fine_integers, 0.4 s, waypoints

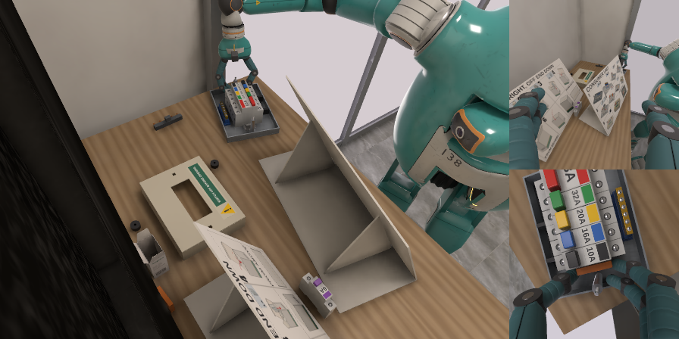R 101 -628 41, 17 23 -96, 63 -77 -7, 39, tips 0 -29 146, 12 31 147, -12 24 146. L 452 117 413, -9 -91 -40, -100 10 0, 126, tips 0 75 145, 12 -74 147, -12 -74 147. Base. Camera 818 -150 739, -55 -30 -78, -55 83 7
10097,-62818,4133,-27908,-9846,-3511,3915,0,-2871,14551,1151,3094,14663,-1152,2415,14598,45219,11691,41259,14150,-15585,9266,12610,0,7515,14544,1152,-7409,14653,-1151,-7409,14653,0,0,0

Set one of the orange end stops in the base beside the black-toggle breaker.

10107,-62836,4108,-27903,-9847,-3500,5071,0,-3438,14550,1152,3471,14662,-1151,3254,14605,45262,11659,41173,14151,-15586,9264,12610,0,7515,14544,1152,-7410,14652,-1151,-7410,14652,-12,-45,3
